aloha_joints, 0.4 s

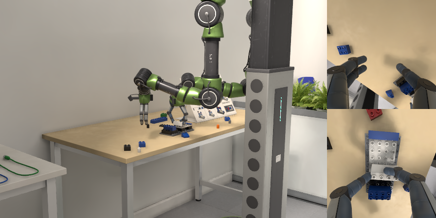R joints -47 0 103 -23 -72 -144, 399 66 842, -3 -3 -100, -98 -20 3, 41, tips 0 -30 144, 12 13 140, -12 43 146. L joints 27 -8 118 39 -97 113, 411 311 883, 0 0 -100, 64 -76 0, 66, tips 0 42 146, 12 -41 147, -12 -41 147. Torso joints 661. Base. Camera -1076 1775 1310, 67 -72 -17, -73 -68 0
[0.465, -0.142, 2.057, 0.681, -1.687, 1.968, 0.52, 0.000, 0.042, 0.146, 0.012, -0.041, 0.147, -0.012, -0.041, 0.147, -0.829, -0.004, 1.799, -0.408, -1.263, -2.507, 0.32, 0.000, -0.030, 0.144, 0.012, 0.013, 0.140, -0.012, 0.043, 0.146, 0.661, 0.000, 0.000, 0.000]

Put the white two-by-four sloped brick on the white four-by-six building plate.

[0.464, -0.141, 2.058, 0.681, -1.689, 1.970, 0.52, 0.000, 0.042, 0.146, 0.012, -0.041, 0.147, -0.012, -0.041, 0.146, -0.826, -0.010, 1.782, -0.443, -1.219, -2.520, 0.20, 0.000, -0.007, 0.136, 0.012, 0.014, 0.143, -0.012, 0.005, 0.137, 0.661, 0.000, 0.000, 0.000]
